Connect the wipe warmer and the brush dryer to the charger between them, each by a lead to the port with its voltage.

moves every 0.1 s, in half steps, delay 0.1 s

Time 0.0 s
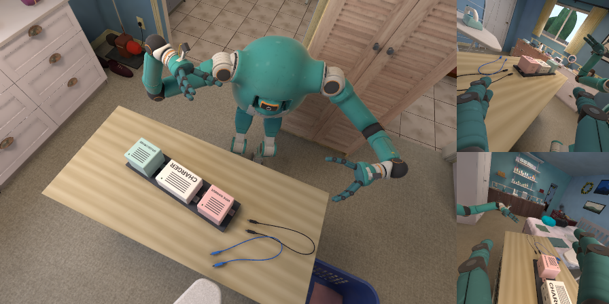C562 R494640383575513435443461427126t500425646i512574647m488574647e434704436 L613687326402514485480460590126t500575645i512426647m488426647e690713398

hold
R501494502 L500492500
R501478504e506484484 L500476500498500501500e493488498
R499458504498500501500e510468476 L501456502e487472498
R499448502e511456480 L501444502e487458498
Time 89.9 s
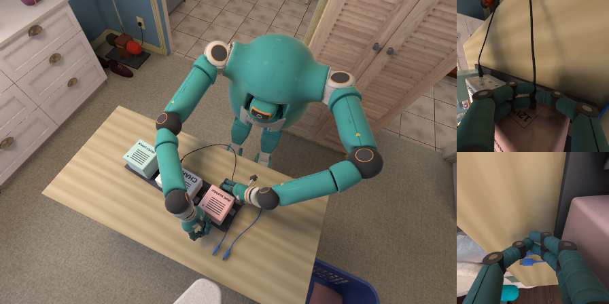C562 R496721284532593480554500584000t500493645i512502646m488502646e461674369 L516718322446577535564564458003t500512630i512494631m488490631e611641320

R499488498t500502499 Lt500485489i500513492m500512492
R498472499 Lt500495494i500502496m500503496
R492448500501504502500 Lt500506500i500489499m500492499
R487434504499508502500 L502496499t500511499i500488499m500489499
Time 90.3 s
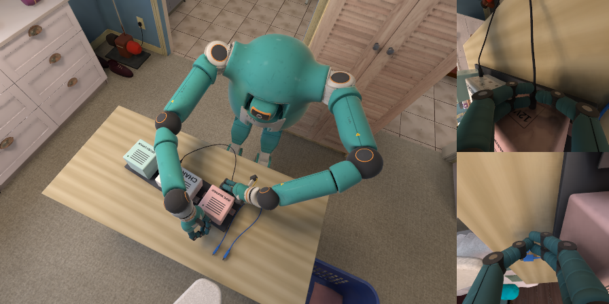C562 R495715284531593479555500584000t500493644i512502646m488502646e460670368 L516718322446576535564564458006t500513629i512492630m488488631e611641320

R481428512496518507500t500502500 L510490499t500512501i500484501m500488500
R478432523493528511500e456482522 L518484499t500508501i500490501m500493501
R474438533491534511500 L534472490t500503500i500495500
R472446540489534512500m500499499 L548462479497498497500i500499500
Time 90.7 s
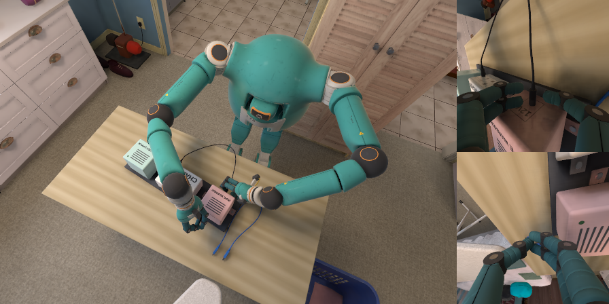C562 R490701288520593470569508572000t500493645i512502646m488502646e451666373 L520714321446577535564564458029t500524630i512478631m488478631e616639320

R470446545486534510500 L560452463488496493500t500499500
R469458551488534508500 L565454451479494487500t500499500
R468462554488534508500 L566454442476492482500
R467464556485532507500 L566456436473490481500
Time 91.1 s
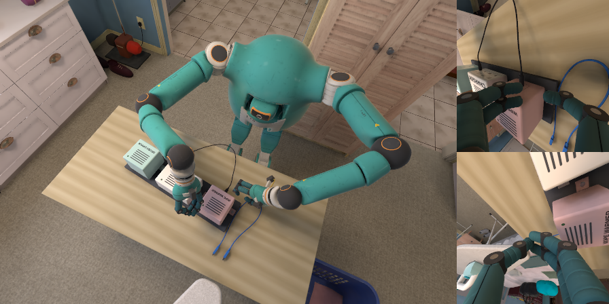C562 R483691299503590457584521551000t500493645i512502646m488502646e441662382 L534704311451585522571553454028t500523630i512478630m488478631e625626324

R467468558483532505500 L565462432471488481500
R468470560483532505500 L563464431471488481500
R467472558485528505500 L560464430471490481500
R469476555486522502500t500502499 L560466428469490482500
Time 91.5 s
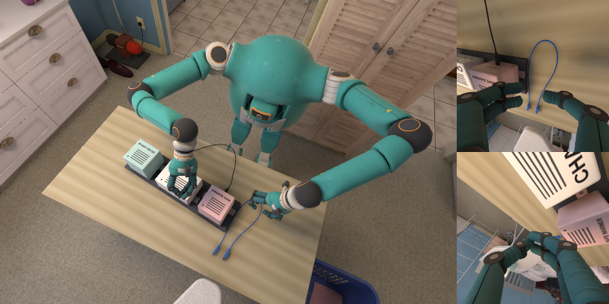C562 R475684311489584447592530527000t500493645i512502646m488502646e433660393 L548696295462592499581533451028t500523630i512478630m488478631e630614329

R475482543492512500500 L561468425469488482500
R484488530 L559468426470488484500
R491494513 L558470424470490484500e512484513
L558472424468490485500e513492509
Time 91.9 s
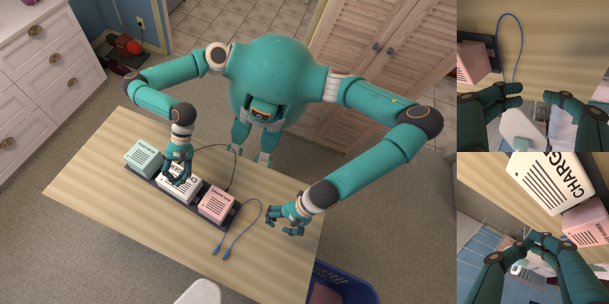C562 R471681318486582444593531521000t500494645i512502646m488502646e429658400 L561689278474593475587512453028t500523630i512478630m488478631e632609333

L556472424468488485500e514500504
L555472427469488486500e513502502
L551476432476492490500e518514497
L542478439486496494500e515516495
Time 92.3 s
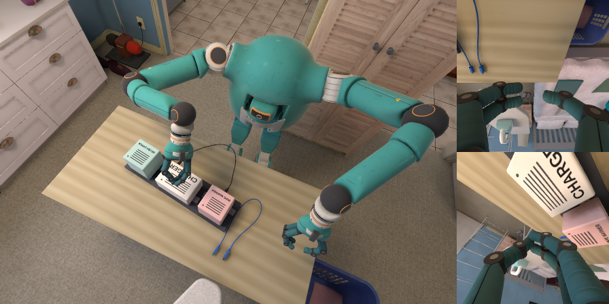C562 R471681318486582444593531521000t500494645i512502646m488502646e429658399 L573683262485588454591494459028t500523630i512478630m488478631e636610334

L532488455493498496500e509514495
R500500500 L519492473
L509496489
hold
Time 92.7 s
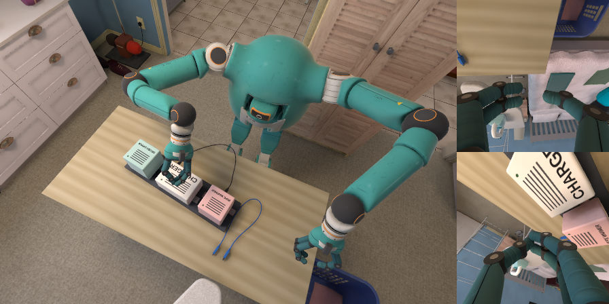C562 R471681318486582444593531521000t500494645i512502646m488502646e429658399 L578681255487587452591491460028t500523630i512478630m488478631e637612333

L500500500
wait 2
B500496497
Rt500502499 B500490492
B500482486
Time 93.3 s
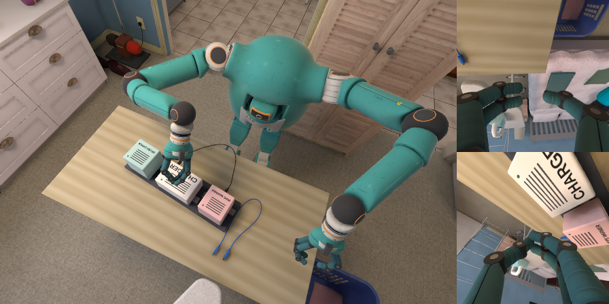C562 R469681319485582445593531520000t500494645i512502646m488502646e427658401 L575681255487587452591491459028t500523630i512478630m488478631e635612333

B500476480
B500471476
B500468474
B500467473
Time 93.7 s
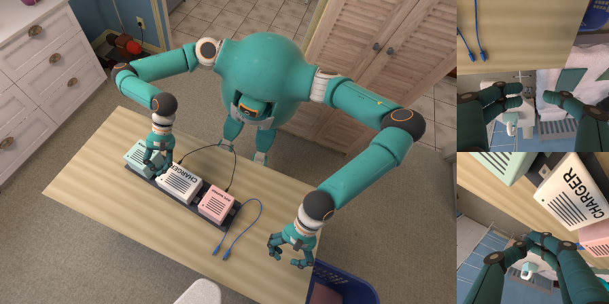C562 R450681330481582446594531514000t500494645i512502646m488502646e414658414 L551681259484587453588491453028t500523630i512478630m488478631e616612332

B500468473
B500470475
B500473478
Rt500503500 B501479483
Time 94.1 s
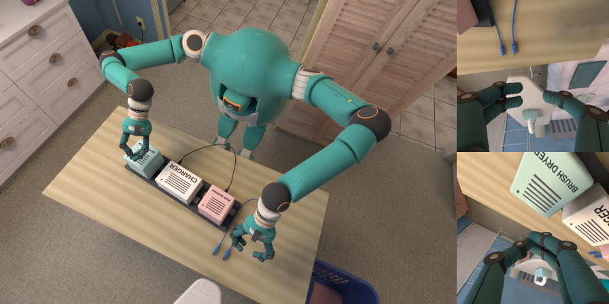C562 R429681343477582447595531507000t500494645i512502646m488502646e400658430 L525681264480587454584491447028t500523630i512478630m488478631e596612332

B501486488
B500493494
Rt500501500i500499500m500499500
Ri500500499m500499500
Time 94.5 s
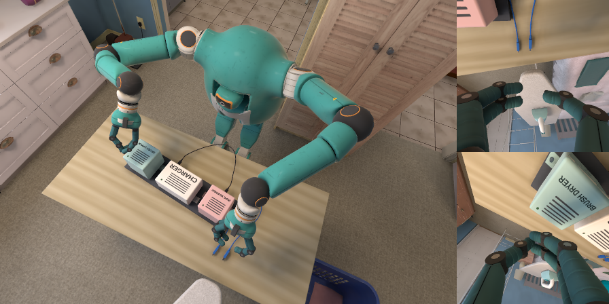C562 R423681347476582448595531505000t500494646i512503646m488503646e396658435 L517681266479587454583491445028t500523630i512478630m488478631e589612332

Rm500499500
Ri500500499
Rt500501499i500499500
hold
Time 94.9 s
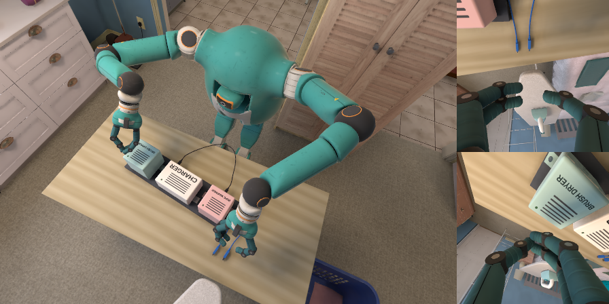C562 R424681347476582448595531505000t500494645i512504646m488503646e396658434 L518681266479587454583491445028t500523630i512478630m488478631e590612332

hold
hold
Rt500502499
Rm500499499
hold
hold
Ri500498499
hold
hold
Rm500498499
hold
Rt500502499
hold
hold
hold
Rt500503499
hold
hold
hold
Rt500502500
hold
Rm500499500
Rt500501499i500499500
Rm500499500
Ri500499500
hold
Ri500499499
hold
hold
Rt500502499
hold
Rm500498499
Ri500498499
hold
Rt500502499
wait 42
L500502500i500501500m500501500
L501510502502500499500t500499499m500502499
L503522503504500499500t500497498i500503499m500503498
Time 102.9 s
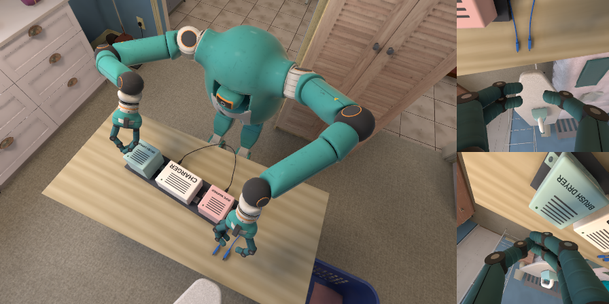C562 R424681347476582448595531505000t500494645i512503646m488503646e396658434 L518681266479587455583491445028t500523630i512478630m488478631e590612332

L506538505514502498500t500499500i500501500m500501500
L508552506522502497500
L509562508529502498500m500499501
L509570508532502496500
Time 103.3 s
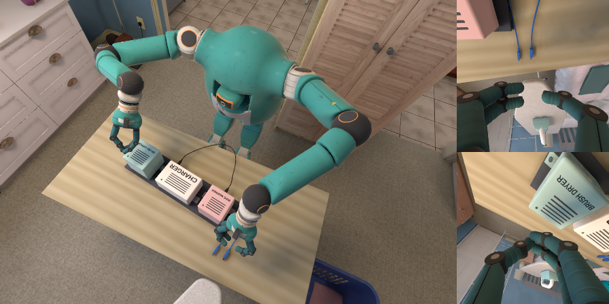C562 R424681347476582448595531505000t500494645i512503646m488503646e396658434 L519691268480592466582496443025t500522629i512480630m488479630e588618329

L511572507534502496500
L509572508534502496500
L508572506534502496500
L507574504534502496500
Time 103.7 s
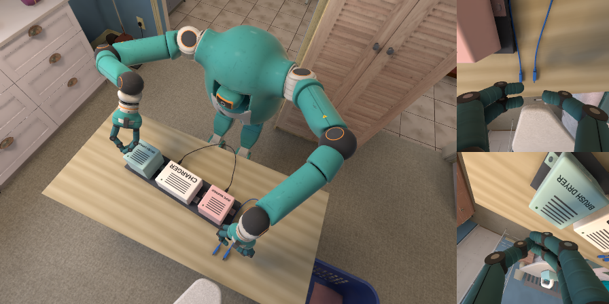C562 R424681347476582448595531505000t500494645i512503646m488503646e396658434 L521706270483598490582509443025t500522629i512480630m488479631e582631324

L505570503529502498500
L503562503522502497500
L502546501
L502532499
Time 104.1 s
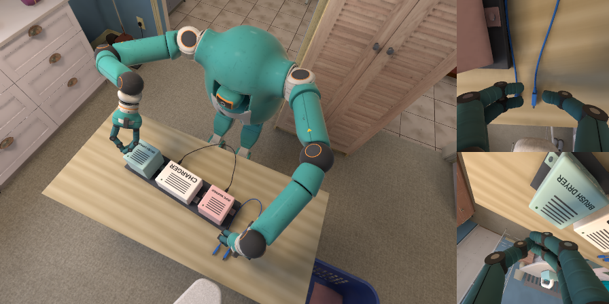C562 R424681347476582448595531505000t500494645i512503646m488503646e396658434 L522721271485598510581518444025t500522629i512480630m488479631e574644322

L500514500
L500504500
hold
hold
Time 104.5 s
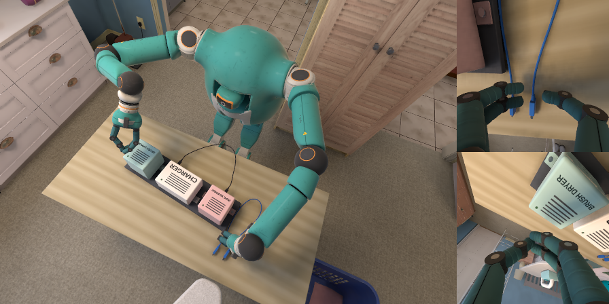C562 R424681347476582448595531505000t500494645i512503646m488503646e396658434 L522723271485598510581518444025t500522629i512480630m488479631e574645322

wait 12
L503504497
L508508491
L508514491
L505518494
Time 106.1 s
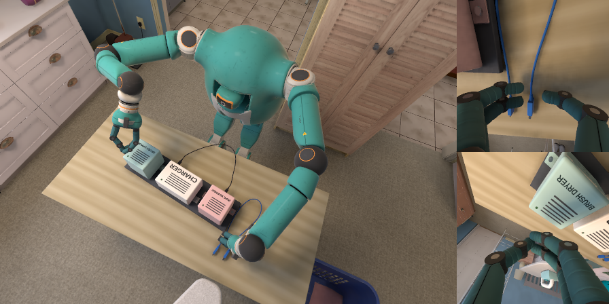C562 R424681347476582448595531505000t500494645i512503646m488503646e396658434 L523724269485598510581518444025t500522629i512480630m488479631e573647322

L501518498
L499512498
L500506500
L502502499
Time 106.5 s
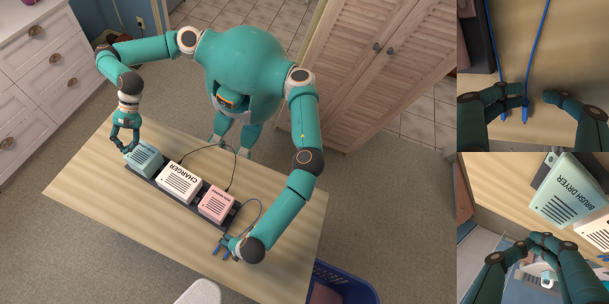C562 R424681347476582448595531505000t500494645i512503646m488503646e396658434 L524728269485598510581518444025t500522629i512480630m488479631e573648322

L507502496
L512502492502500499500t500501500
L515502489
L517502488t500501501
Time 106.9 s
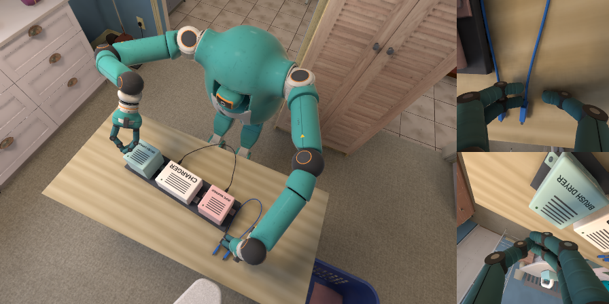C562 R424681347476582448595531505000t500494645i512503646m488503646e396658434 L525728268485598510581518444025t500521629i512480630m488479631e572650322

L519500488
L519500488t500502501
L517502488
L512500492
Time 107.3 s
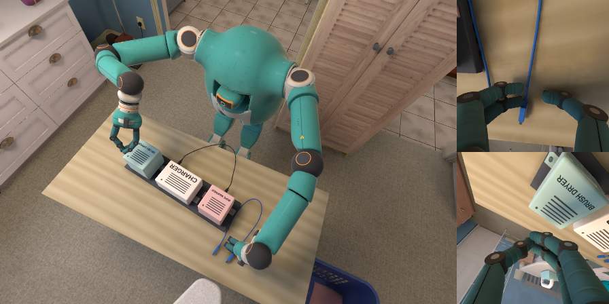C562 R424681347476582448595531505000t500494645i512503646m488503646e396658434 L529728265485598510581518444025t500522629i512480630m488479631e573651322

L505492496
L498482499t500501501
L489474499497504497500
L484476494494508494500t500499500
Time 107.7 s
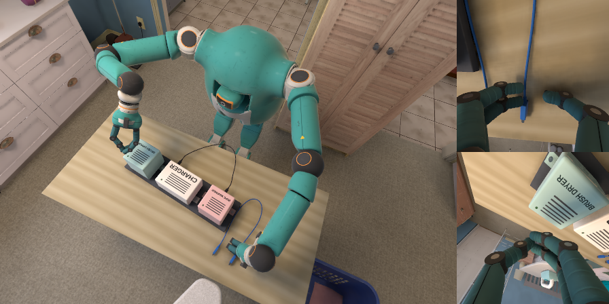C562 R424681347476582448595531505000t500494645i512503646m488503646e396658434 L530725264486598510581518444027t500523630i512480630m488479631e573649322

L472484490488514487500
L466494485486518481500
L469496486487516485500
L479498492491512490500
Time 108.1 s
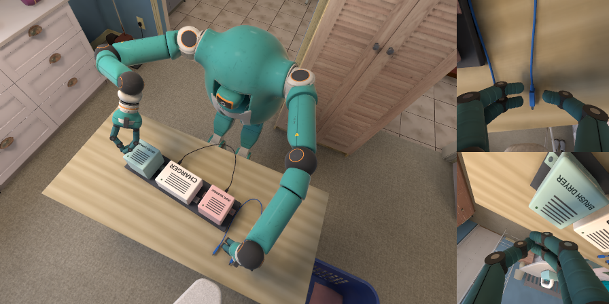C562 R424681347476582448595531504000t500494645i512503646m488503646e396658434 L524722262497600503575504434026t500522630i512480630m488479631e563649323

L490498495496506495500
hold
L500502500
hold
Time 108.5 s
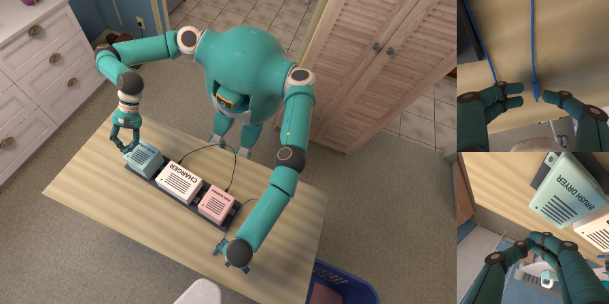C562 R424681347476582448595531505000t500494645i512503646m488503646e396658434 L522722261500600500573500432026t500522630i512480630m488479631e560650324

hold
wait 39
L502504499500496500500
L506510498500490500500t500498499i500501500m500502500
L506520498500482500500t500497500i500502500m500503500
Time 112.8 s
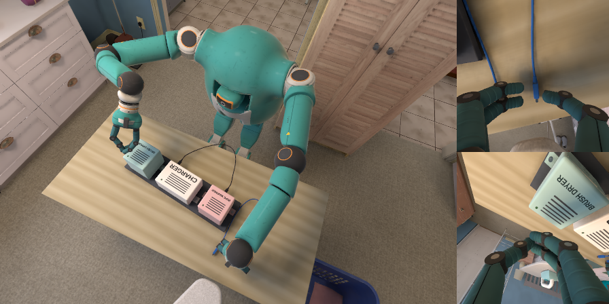C562 R424681347476582448595531505000t500494645i512503646m488503646e396658434 L523723261500600500574500433026t500522630i512480630m488479631e560651324

L506524498500480500500t500498499i500501500m500501499
L504524499500486500500t500497499i500503499m500502499
L502522499t500501500i500501500m500501500
L500514500t500499500i500502500m500502500
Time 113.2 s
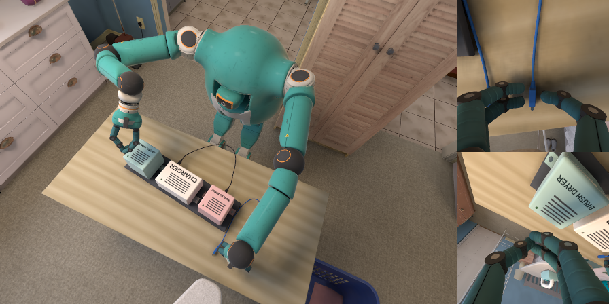C562 R424681347476582448595531505000t500494645i512503646m488503646e396658434 L524728260500600501582500442021t500519629i512482630m488481630e559654324

Lt500501501i500499501m500499501
Lt500499500i500501500m500501500
Lt500496499i500503499m500502499
Lt500496498m500503499
Lt500497499
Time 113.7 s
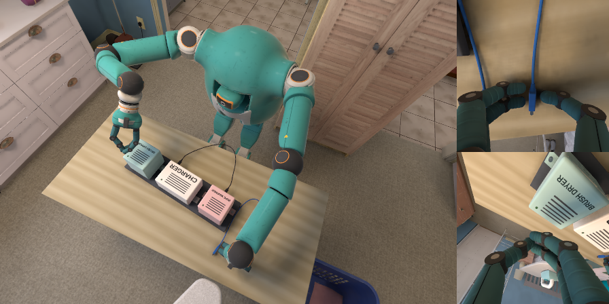C562 R424681347476582448595531505000t500494645i512503646m488503646e396658434 L524729260500600500582500442017t500518629i512483630m488483630e559654324

Lt500502501i500498501m500498501
Lt500502502i500499501m500499501
Lt500497501i500504501m500504501
Li500504501m500504501
Lt500495500i500505500m500504500
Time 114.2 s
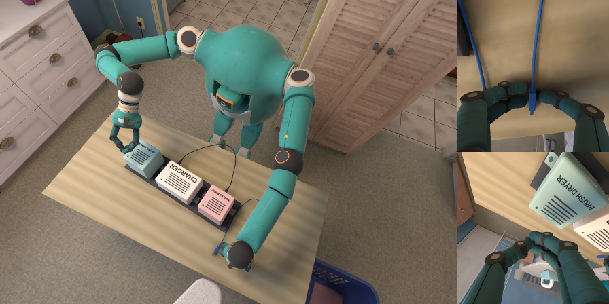C562 R424681347476582448595531505000t500494645i512503646m488503646e396658434 L524729260500600500582500442012t500515629i512486631m488486630e559654324

Lt500496500i500505500m500505500
Li500505500m500505500
Lt500502500i500500501
Lt500500499i500501499m500500499
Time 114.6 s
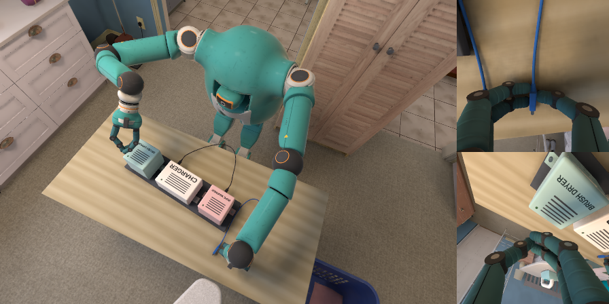C562 R424681347476582448595531505000t500494645i512503646m488503646e396658434 L524729261500600500582501442006t500513630i512489631m488490631e559654324

Lt500498498i500502498m500500499
Lt500495497i500503497m500501498
hold
Lt500496498i500503499m500503499
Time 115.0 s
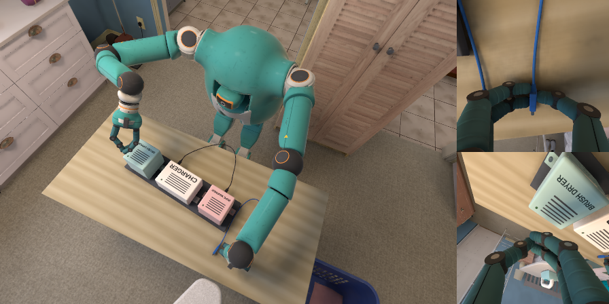C562 R424681347476582448595531505000t500494645i512503646m488503646e396658434 L524729260500600500582500442005t500512628i512490630m488489630e559654324

hold
hold
Lt500496499i500504499
Lm500503499
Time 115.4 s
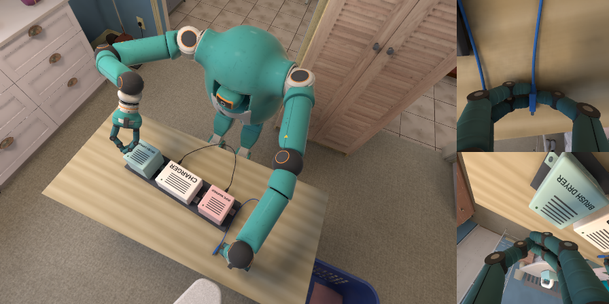C562 R424681347476582448595531505000t500494645i512503646m488503646e396658434 L524729260500600500582500442005t500512628i512490630m488490630e559654324

hold
hold
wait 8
L500490500
L500478500
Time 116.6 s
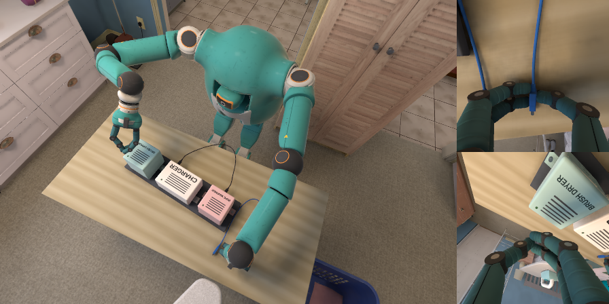C562 R424681347476582448595531505000t500494645i512503646m488503646e396658434 L524728261500600501582501442005t500512629i512490631m488490630e559654324

L504462501
L509454503500504500500
L521442506500508500500
L531434512500512500500
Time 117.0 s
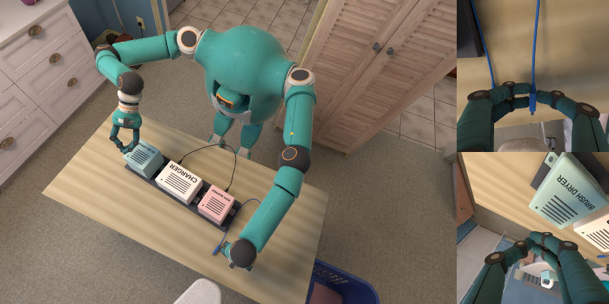C562 R424681347476582448595531505000t500494645i512503646m488503646e396658434 L526718261500600500580500440005t500512629i512490631m488490630e565645323

L537428512498516499500e556426504
L537428512496518499500
L538424509491520498500
L540422507487522500500
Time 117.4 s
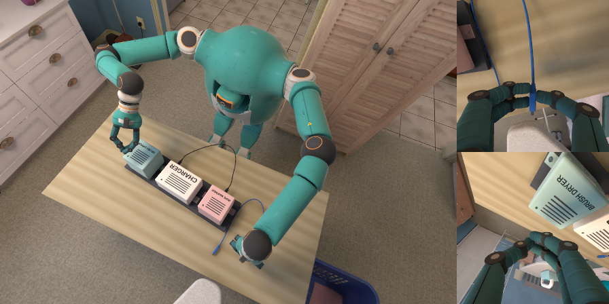C562 R424681347476582448595531505000t500494645i512503646m488503646e396659434 L534702264500600496571497430005t500512629i512490631m488490630e578630324

L542418506483524499500
L544416508480526498500t500496498i500505497m500504498
L544416508480526496500
L545416505482526495500
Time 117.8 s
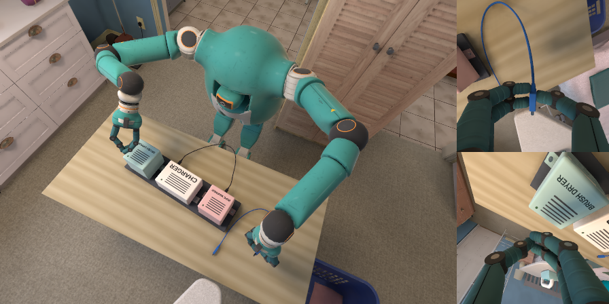C562 R424681347476582448595531505000t500494645i512503646m488503646e396659434 L544684265499598481556485419005t500512629i512490630m488490630e594618330

L544418506482526495500
L544416506479526494500
L544416506481524491500
L544416506481524491500e548476535
